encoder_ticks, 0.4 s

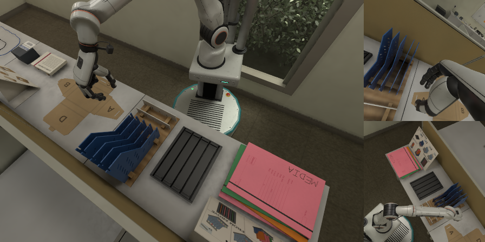R joints 46 17 89 -7 59 -33, 520 -408 266, -18 13 -98, 83 -51 -22, 47, tips 22 29 177, 34 98 178, 9 97 178, -14 57 94, -30 55 85. Torso joints 464. Base. Camera 929 84 874, -47 -17 -86, -25 97 -5
2566,2245,3063,1965,2716,1669,47,22,29,177,34,98,178,9,97,178,-14,57,94,-30,55,85,464,0,0,2048

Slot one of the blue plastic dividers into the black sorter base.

2512,2240,3071,1847,2690,1926,21,22,46,177,34,87,178,9,86,178,-14,57,93,-30,55,86,464,0,0,2048
